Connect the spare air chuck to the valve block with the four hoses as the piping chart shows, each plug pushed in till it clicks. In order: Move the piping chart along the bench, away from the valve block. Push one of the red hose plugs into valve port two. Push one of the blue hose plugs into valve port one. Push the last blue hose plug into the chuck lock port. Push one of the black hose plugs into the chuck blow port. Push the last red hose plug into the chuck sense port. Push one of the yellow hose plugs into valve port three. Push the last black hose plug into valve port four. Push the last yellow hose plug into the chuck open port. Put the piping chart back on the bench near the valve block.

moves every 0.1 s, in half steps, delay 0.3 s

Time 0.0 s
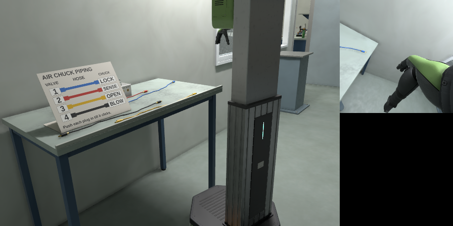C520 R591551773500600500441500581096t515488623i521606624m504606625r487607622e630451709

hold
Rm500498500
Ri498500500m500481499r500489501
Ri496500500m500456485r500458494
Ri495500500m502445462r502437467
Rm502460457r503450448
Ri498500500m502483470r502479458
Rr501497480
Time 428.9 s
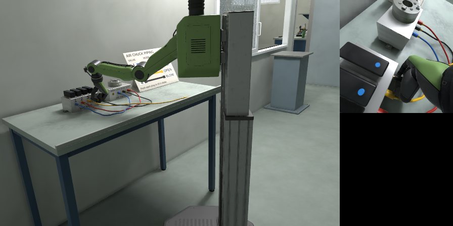C520 R383618639456586475559549565000t515537604i519555608m507546562r490543556e460570613

Rt500496500i499502499
Rt500495500i499506499m500500501r500499501
Rt501492501i499509499m500499505r500498504
Rt502492502i499507500m500499506r500499505
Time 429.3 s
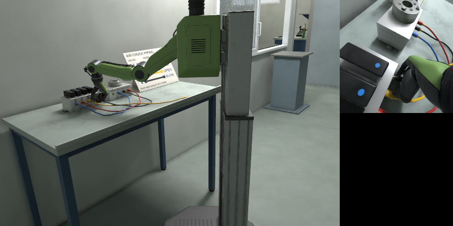C520 R383618639456586475559549565001t515535605i519557609m507546562r490543556e460570613

Rt502498501i500503500m500500506r500499505
Rt502502500m500500506r500499505
Rt501503500i500499500m500499505r500499504
Rm500499505r500499503
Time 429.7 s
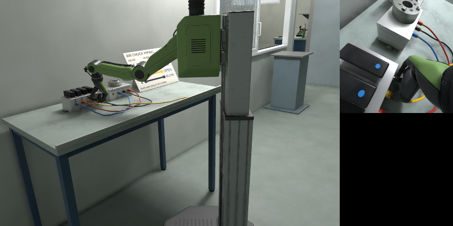C520 R383618640456586475559549565013t516527606i517565608m507545566r490542560e460570613

Rm499499505
R504496501502498501500
R506494502
R508494500m500501502
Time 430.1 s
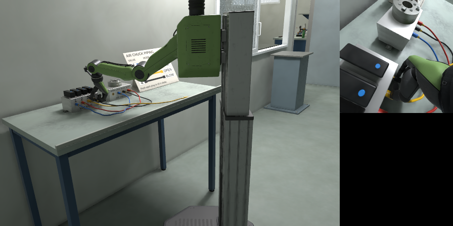C520 R383618640456586475559549565011t518529606i517565608m507543573r490540565e460570613

R509494498m500501500
R507496498m500500499
R502498499500500500500
Rm500500499
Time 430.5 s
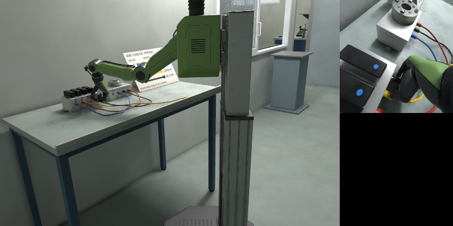C520 R384617640456586475558548566010t517529606i518565608m506543576r490540566e461571613

Rt500505500i501495500
hold
Ri500495500
Rt500499500i500495500
Rt500497500i500495500
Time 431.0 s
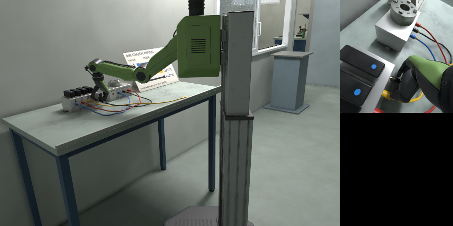C520 R385616639456587475558548566010t517529606i518565608m506543575r490540566e462572613

Rt500499499i500498499
Rt501510495i502491494m500500498r500500499
Rt502519490i503484488m500500497r500500497
Rt503522488i505481486m500500497
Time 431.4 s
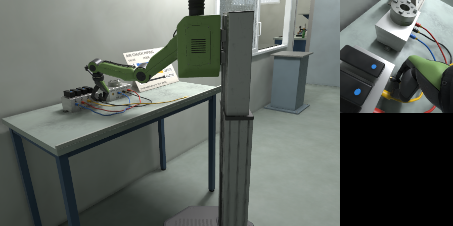C520 R385616639456587475558548566005t517531607i518558608m506543574r490540566e462572613

Ri504481486m500500497r500500497
Rt502522486i504479485m500500497r500500497
Rm500500497
Rt503522486m500500497r500500497
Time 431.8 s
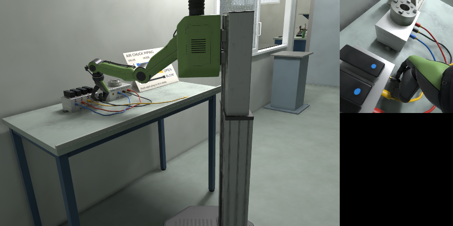C520 R385616639456587475558548566002t518533606i520558607m506543572r490540564e462572613

hold
R500504500m500500497r500501497
R500506500
Rm500500497
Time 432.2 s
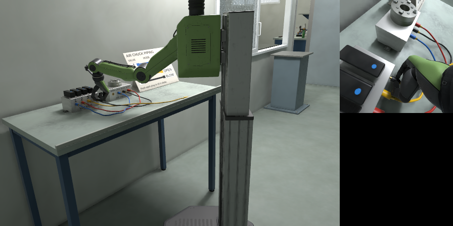C520 R385616639456587475558548566002t518534606i518558608m506543568r490540560e462572613

R498504499m500501498r500501499
R496504501
R493504504
R490502505499502502500m500501499r500501499
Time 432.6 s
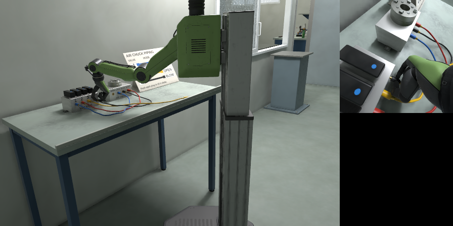C520 R385616639456586476558548566002t517534606i518558608m506543564r490541557e462572614

R488500507
R485500510
R482500512
R482498513
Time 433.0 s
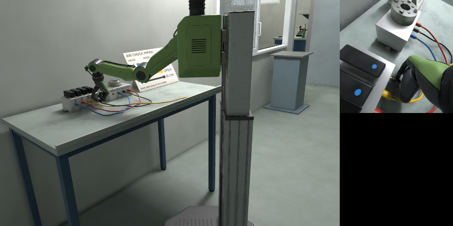C520 R385617640456586476558548566002t517534606i518558608m506545563r490542556e461571614

R479498515499500502500
R479498517
R476498518
R476496520499498502500
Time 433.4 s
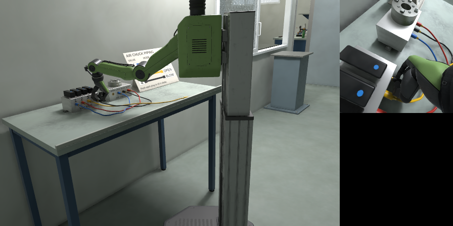C520 R384617640456586475558549565001t515535605i518558608m506545562r490543555e460570614

R495506503500500500500
hold
hold
R494506505
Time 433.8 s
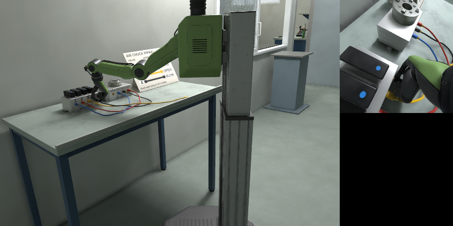C520 R383617640456586475559549565001t512536605i518558608m506545562r490543555e459568614

hold
hold
R490504505498498499500
R488502505
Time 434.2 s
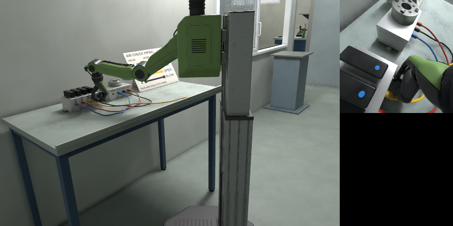C520 R383617640456586476559549565001t514536605i518558608m506545562r490543555e460570614

R486500504
R486500506499498502500
hold
hold
